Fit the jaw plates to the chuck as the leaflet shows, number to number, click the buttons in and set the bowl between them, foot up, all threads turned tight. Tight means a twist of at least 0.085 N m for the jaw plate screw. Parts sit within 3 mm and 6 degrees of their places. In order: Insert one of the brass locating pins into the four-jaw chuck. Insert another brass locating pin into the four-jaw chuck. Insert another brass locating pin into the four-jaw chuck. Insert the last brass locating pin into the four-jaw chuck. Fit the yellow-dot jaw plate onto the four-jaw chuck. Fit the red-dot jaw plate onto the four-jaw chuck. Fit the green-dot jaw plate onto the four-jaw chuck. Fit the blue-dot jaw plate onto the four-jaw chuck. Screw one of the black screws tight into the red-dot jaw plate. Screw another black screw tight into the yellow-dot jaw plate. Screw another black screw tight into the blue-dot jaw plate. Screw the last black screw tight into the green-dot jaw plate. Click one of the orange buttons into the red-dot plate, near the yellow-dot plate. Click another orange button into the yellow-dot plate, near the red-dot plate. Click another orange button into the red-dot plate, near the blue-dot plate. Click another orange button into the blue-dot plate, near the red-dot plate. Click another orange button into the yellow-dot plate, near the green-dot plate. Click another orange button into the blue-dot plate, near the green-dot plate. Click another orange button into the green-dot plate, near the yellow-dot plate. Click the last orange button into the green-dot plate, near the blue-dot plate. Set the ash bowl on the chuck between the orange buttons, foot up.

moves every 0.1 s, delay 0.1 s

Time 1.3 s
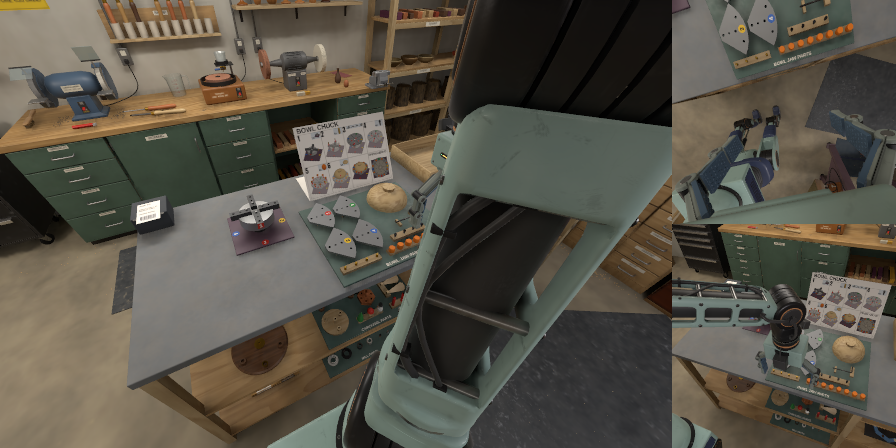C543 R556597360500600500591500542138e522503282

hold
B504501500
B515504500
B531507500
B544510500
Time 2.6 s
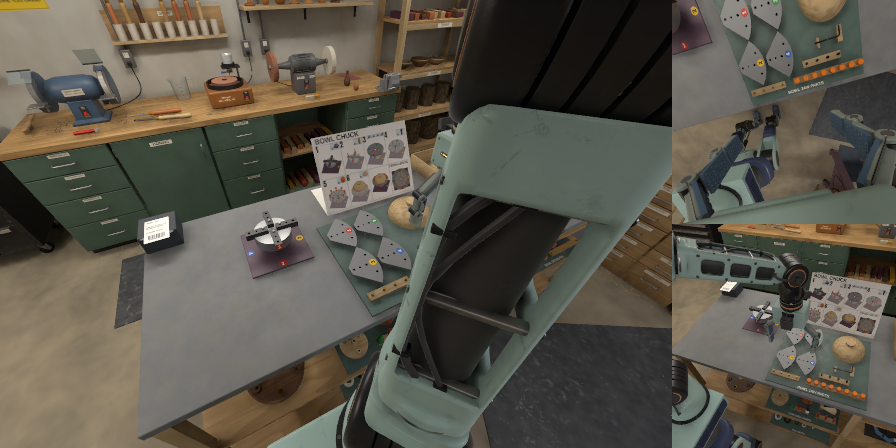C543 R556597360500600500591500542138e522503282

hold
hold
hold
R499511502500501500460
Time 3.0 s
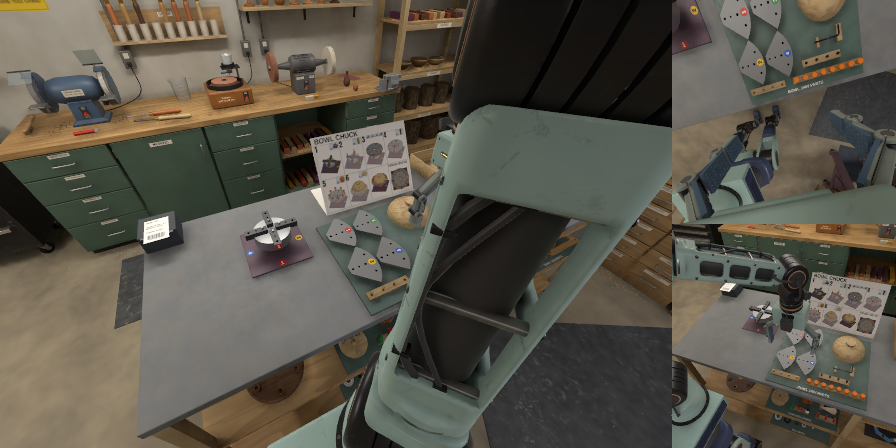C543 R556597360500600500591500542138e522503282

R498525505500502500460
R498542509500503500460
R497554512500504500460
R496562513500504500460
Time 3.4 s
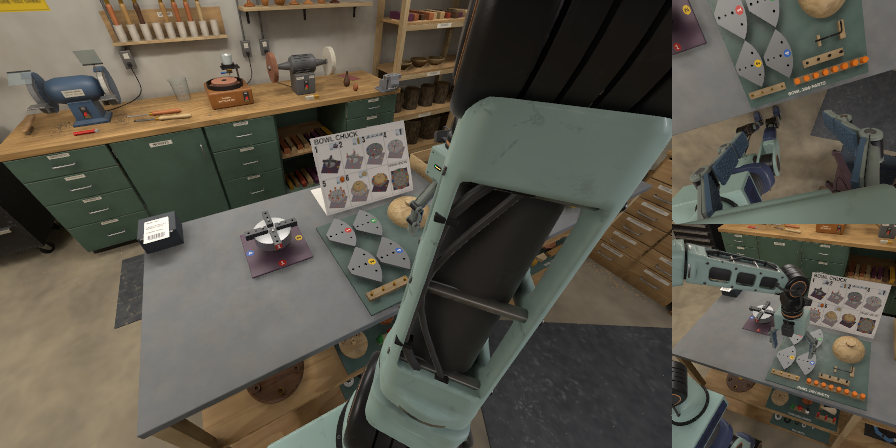C543 R555607362500600500592500540116e524504287

R496563513501504500460
R496564513501505500460
R496563513501505500460
R496562514501504500464
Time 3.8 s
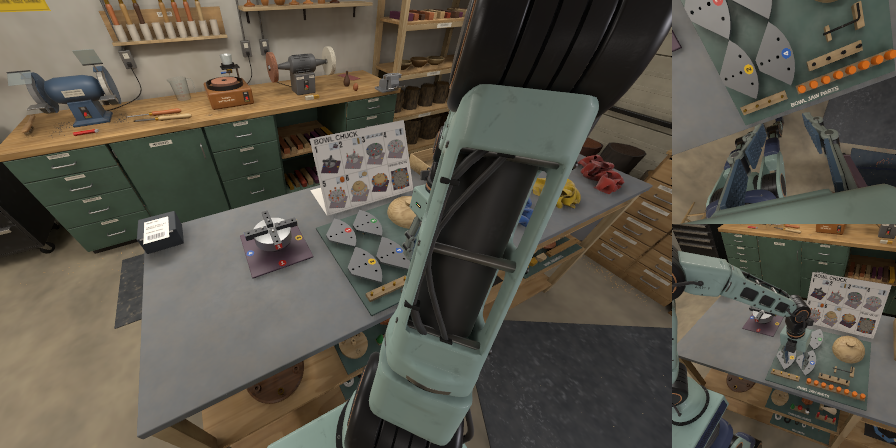C543 R554634368499600499594501533058e530510303

R496559512501504500500
R497544509501504499500
R499529506
R499513504
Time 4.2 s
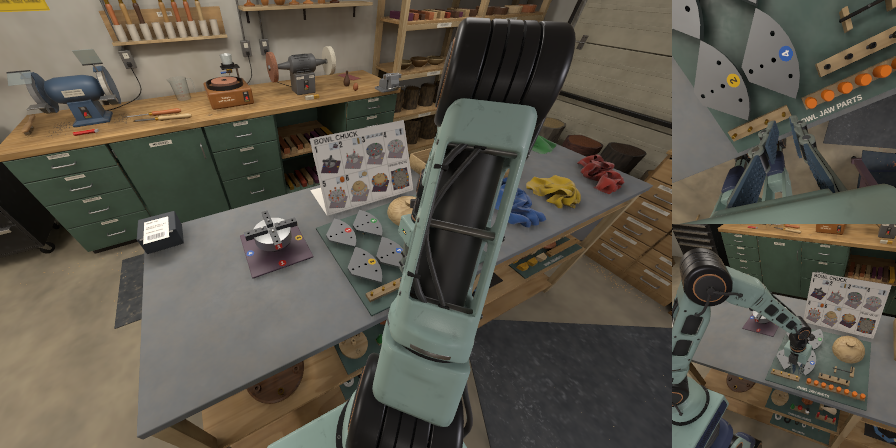C543 R552659372500600499596501527022e534520320

R500504501
hold
hold
hold
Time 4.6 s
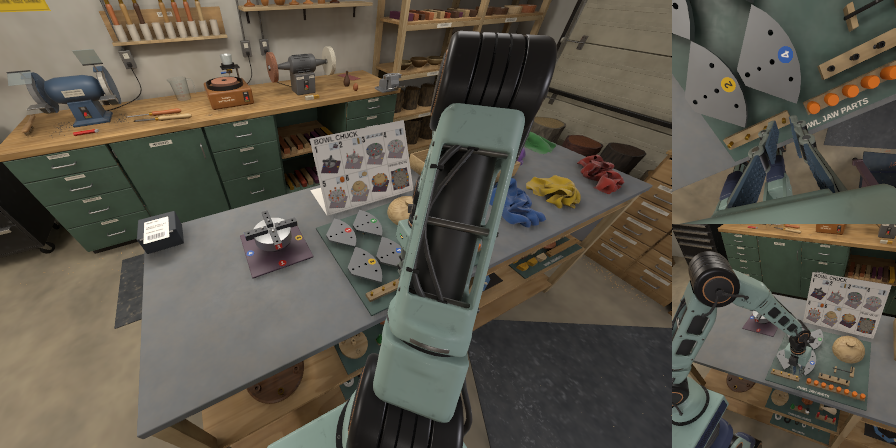C543 R552662373500600500596500527023e534522322

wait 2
R500507499
R500514499
R500516499
R500513500
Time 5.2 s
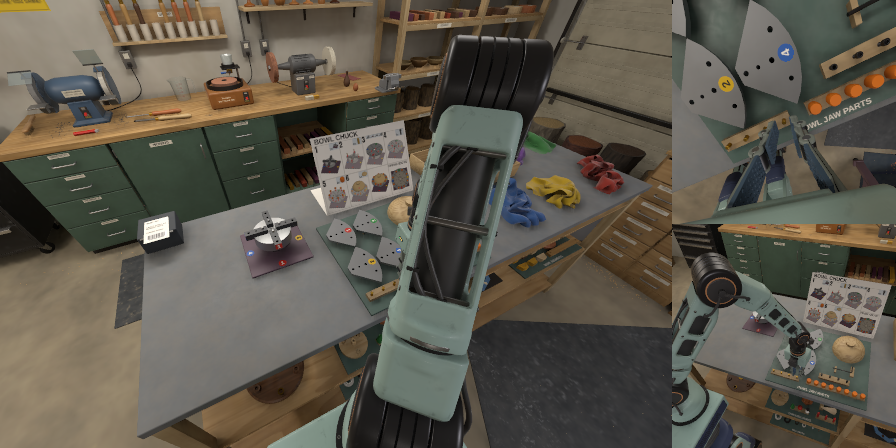C543 R552665373500600500596500527022e535523324

R500508499
hold
hold
R500500500500501500478
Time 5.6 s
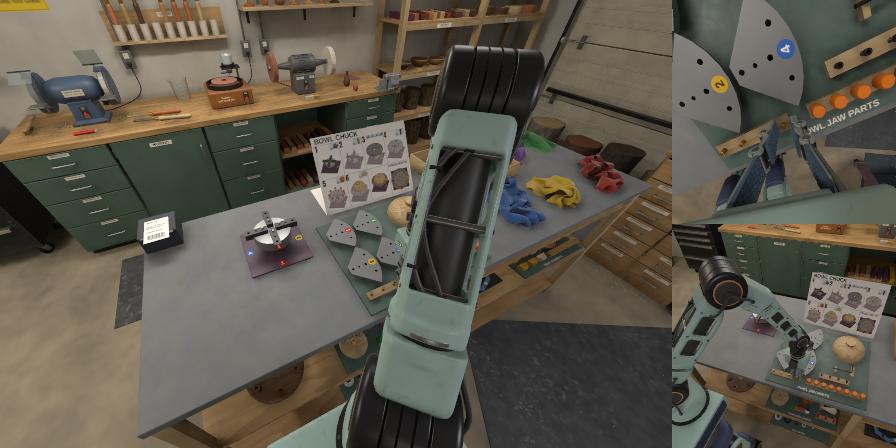C543 R552669373500600500596500527022e536525326

hold
hold
hold
hold
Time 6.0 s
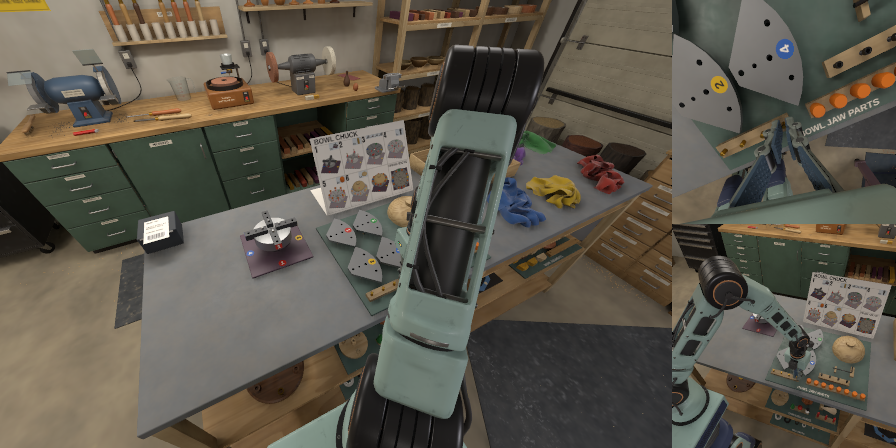C543 R552669373500600500597500526007e536525326

hold
hold
hold
R500490500
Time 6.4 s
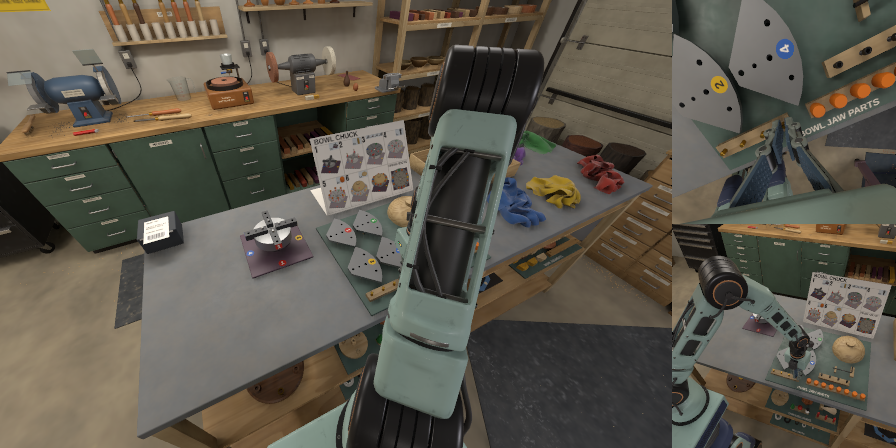C543 R552669373500600500597500526006e536525326

R498479501
R485471503
R470470506
R455476510
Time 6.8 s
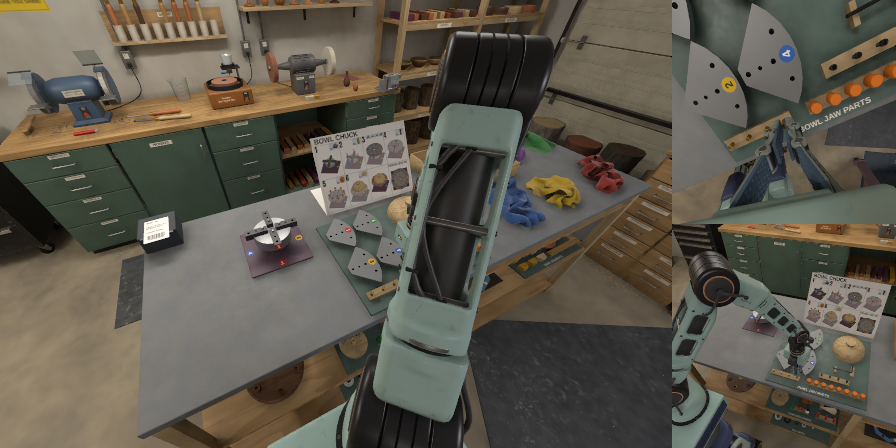C543 R549661373500600500597500526006e533521322

R446483512
R441486513
R441486513
R442486514
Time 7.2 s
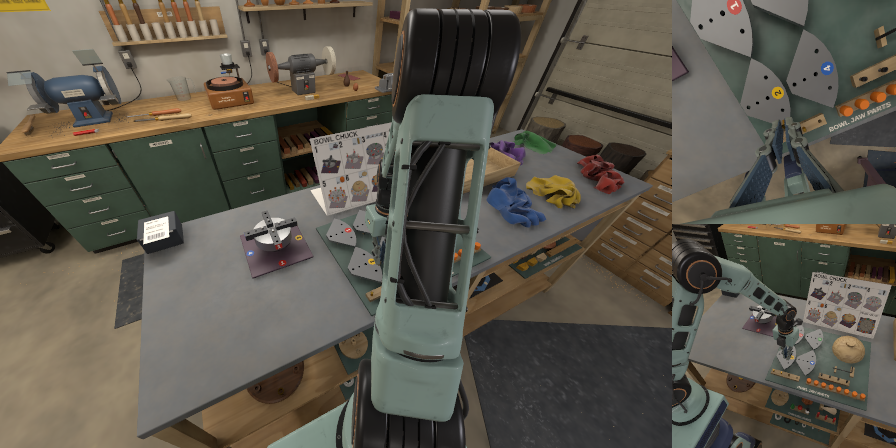C543 R528653378501600500597499526006e521517319

R441486514
R441486514
R441486513
R442487513
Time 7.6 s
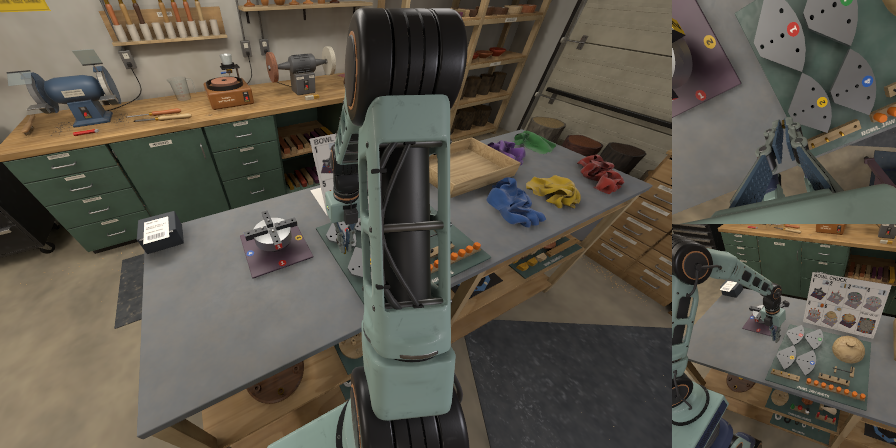C543 R502646385501600500597499526006e510517319

R441486513
R441487513
R442488514
R445490513
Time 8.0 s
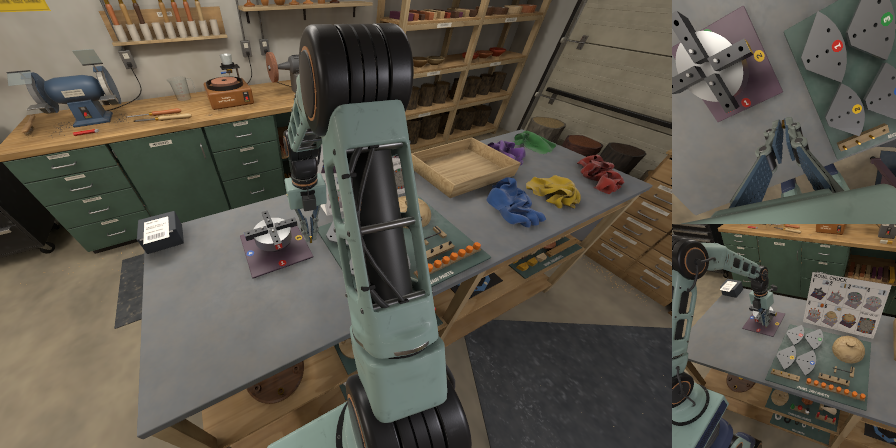C543 R480641390501600500597499526006e500521321

R448490512
R461492509
R475495506
R489498503
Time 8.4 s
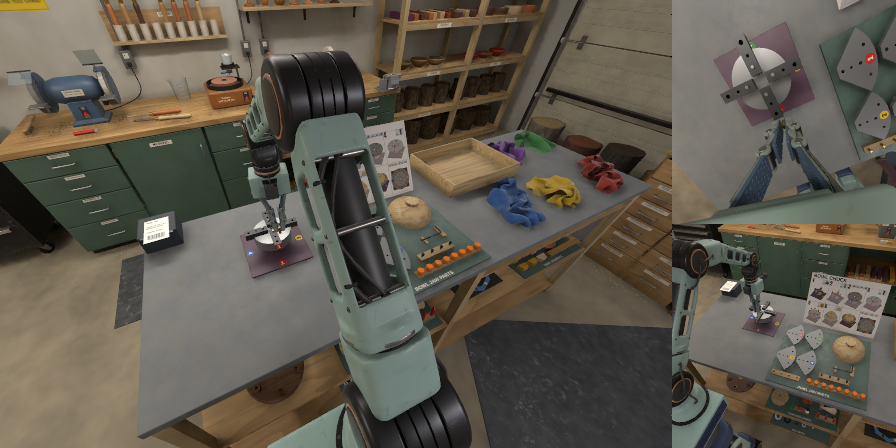C543 R455636396501600500596499526006e490526325

hold
R500500500500500501500
hold
hold
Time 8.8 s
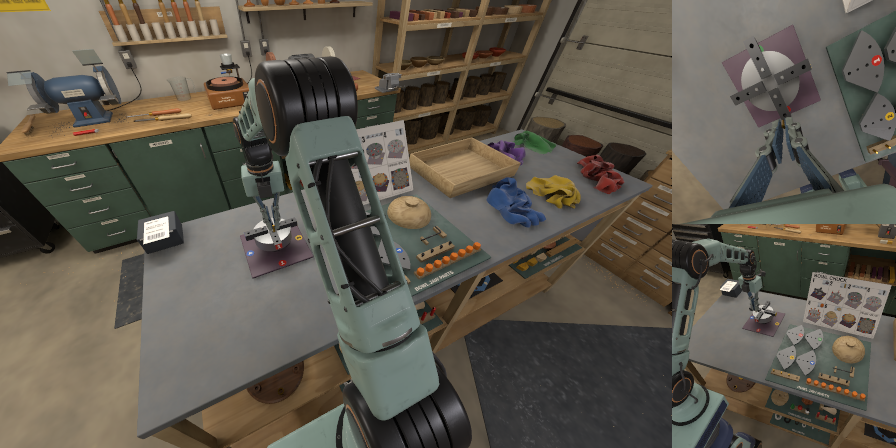C543 R452636397500600500597500526006e489527326

hold
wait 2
R501509500
R501518500
R501522500
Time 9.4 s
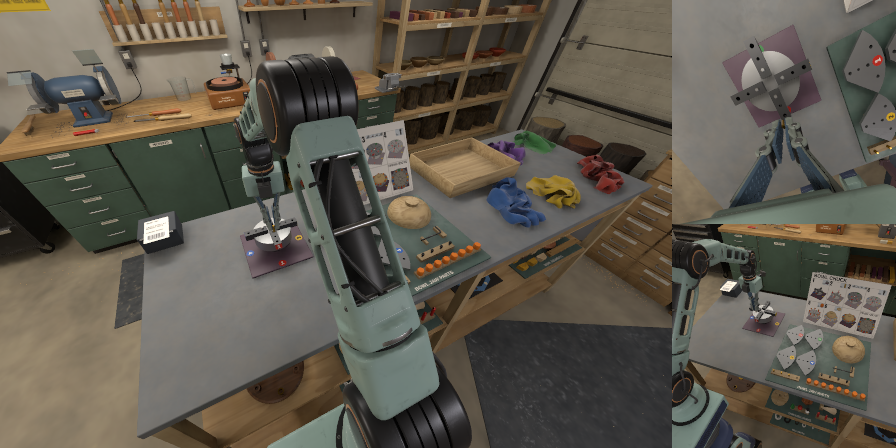C543 R452637397500600500597500526006e489528326

R501521500
R501517499
R500512499
R500506500
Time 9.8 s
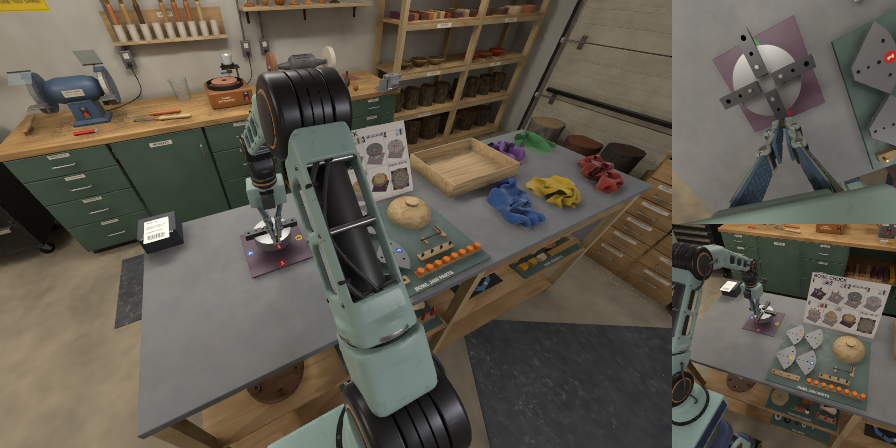C543 R453646396500600500597500526006e488531329

hold
hold
hold
R500505500
R500509500
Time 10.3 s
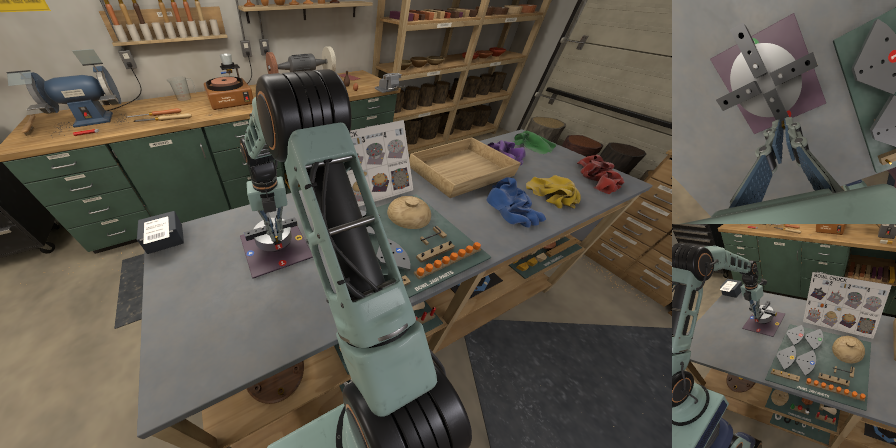C543 R453648396500600500597500526006e488531329

R500508500
R500502500500500500513
R500500500
hold
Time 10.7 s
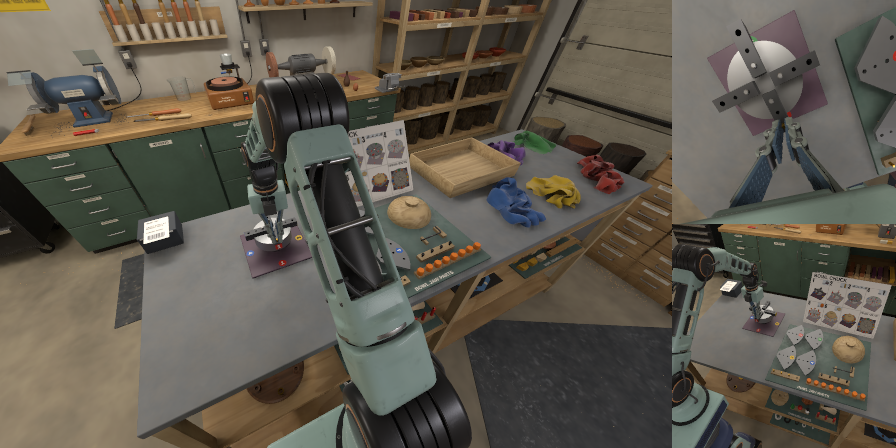C543 R453650396500600500597500526007e487532330

hold
hold
hold
hold
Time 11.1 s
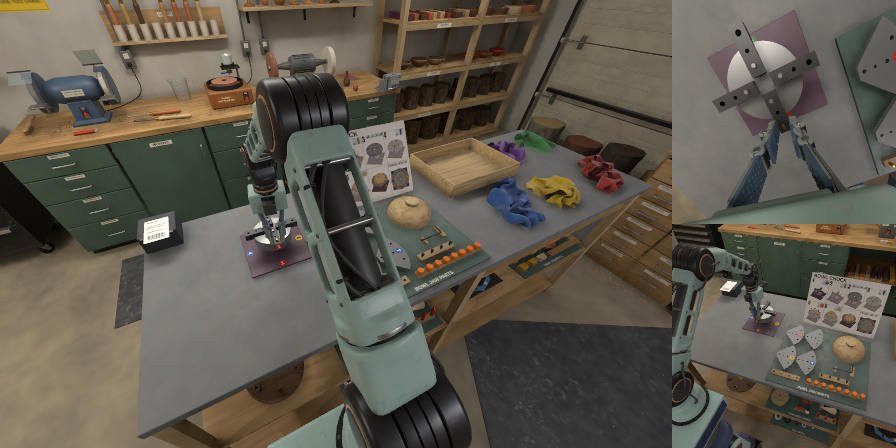C543 R453650396500600500597500526020e487532330

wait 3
R500489500
R503480499500500500503
R520480494
R539489488
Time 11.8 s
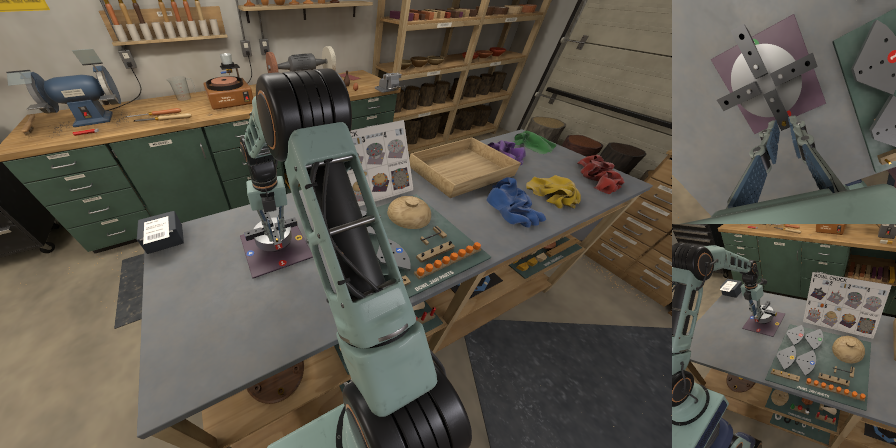C543 R453646396500600500597500526022e488530329

R553498485500500500500
R558505483e530482488
R559509482e530486490
R559511483
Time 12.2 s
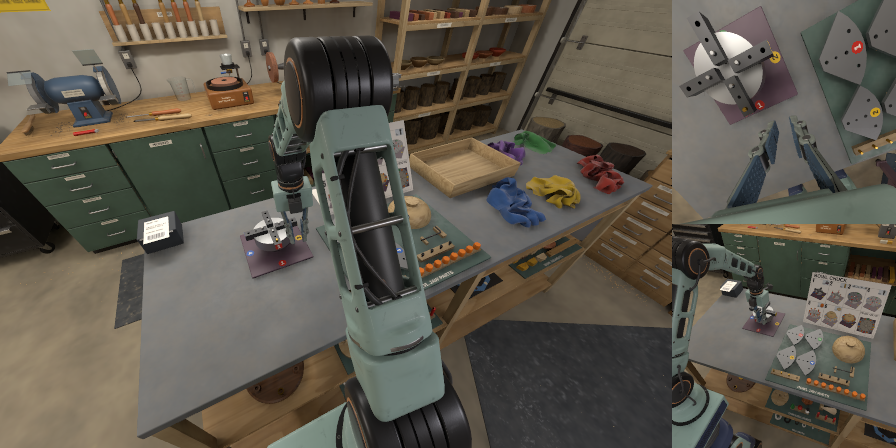C543 R474644390500600501596500526023e499522323

R559513483
R559513482
R559514482
R558515483
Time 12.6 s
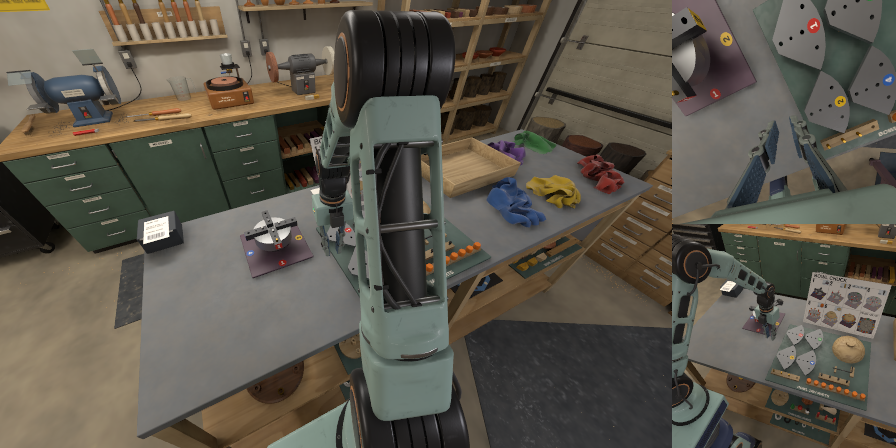C543 R499649382499600500596500526023e511517319

R559517483
R559518483
R556518483
R551516485
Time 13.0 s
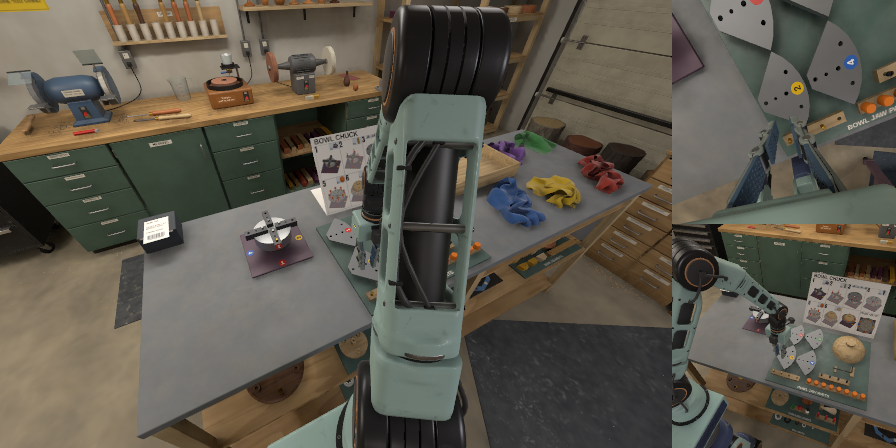C543 R525656374499600500596501526023e522517319

R538512489
R525508493
R512504496
hold
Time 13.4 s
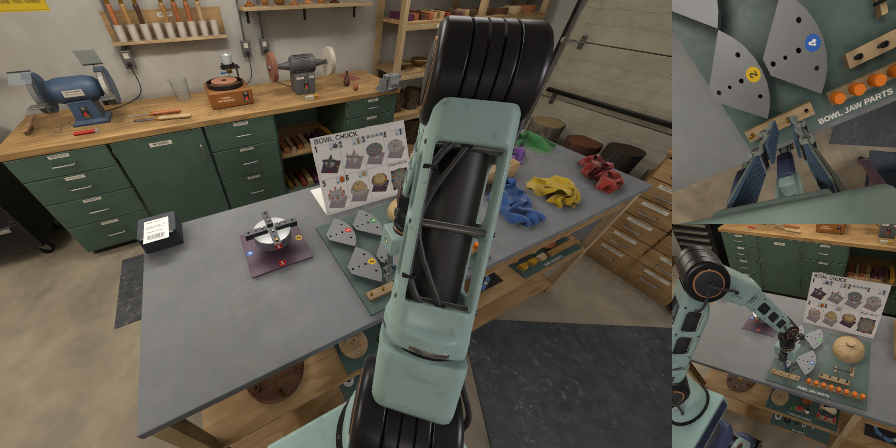C543 R542662369499600500597501526023e530519320

hold
hold
hold
hold
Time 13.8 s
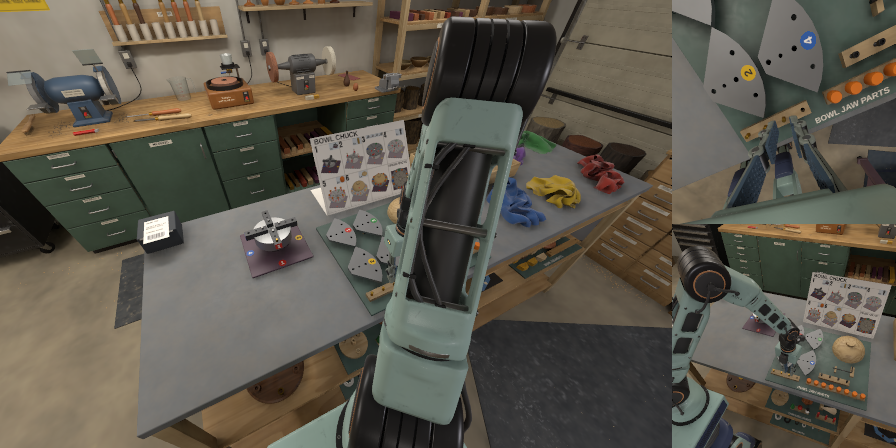C543 R543662368500600500597500526023e531519320

hold
R500507501
R500514501
R500516500
R500514500
